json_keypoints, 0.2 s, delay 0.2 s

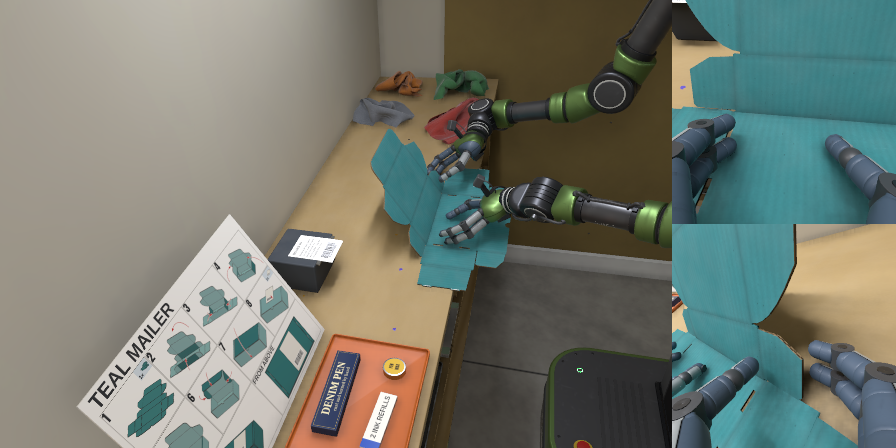R 586 -156 895, 60 65 -47, 56 -76 -34, 45, tips 0 -32 146, 12 30 146, -12 31 147. L 528 39 880, 85 9 -51, 6 -99 -9, 81, tips 0 47 146, 12 -52 147, -12 -51 146. Base. Camera 388 1133 1674, 30 -76 -58, -95 -30 -10
{"right": {"points": [514.8, -233.7, 951.2, 568.1, -131.0, 905.9, 604.5, -180.1, 884.0], "thumb": [0.0, -31.6, 145.9], "index": [11.5, 30.2, 146.5], "middle": [-11.5, 30.7, 146.8]}, "left": {"points": [425.1, 27.9, 941.9, 530.3, -10.9, 875.7, 524.7, 89.3, 884.9], "thumb": [0.0, 46.7, 145.5], "index": [11.5, -51.6, 146.7], "middle": [-11.5, -50.8, 146.5]}, "base": [0.0, 0.0, 0.000]}

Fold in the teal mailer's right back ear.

{"right": {"points": [489.4, -218.9, 968.5, 543.7, -116.2, 924.3, 578.1, -165.3, 899.8], "thumb": [0.0, -31.5, 145.9], "index": [11.5, 29.9, 146.4], "middle": [-11.5, 30.3, 146.7]}, "left": {"points": [424.7, 27.4, 937.9, 529.1, -14.0, 869.6, 523.6, 92.2, 880.6], "thumb": [0.0, 52.5, 145.4], "index": [11.5, -51.5, 146.8], "middle": [-11.5, -51.1, 146.4]}, "base": [0.1, 0.0, 0.000]}
